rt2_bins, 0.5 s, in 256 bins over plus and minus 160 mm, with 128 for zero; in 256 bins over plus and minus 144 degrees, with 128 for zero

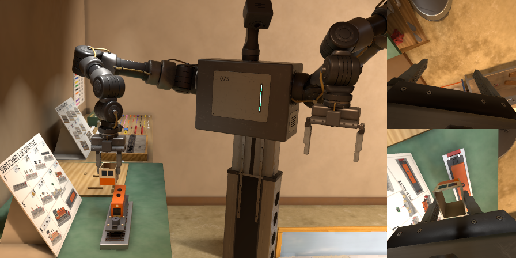R 440 -343 172, -1 0 -100, -49 87 1, 53. L 440 367 349, 0 0 -100, 0 100 0, 110. Base. Camera 1477 489 605, -88 -44 -21, -45 89 4

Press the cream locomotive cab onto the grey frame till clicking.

0 187 191 149 128 128 131 159 128 128 128 128 128 128 0 128 128 128
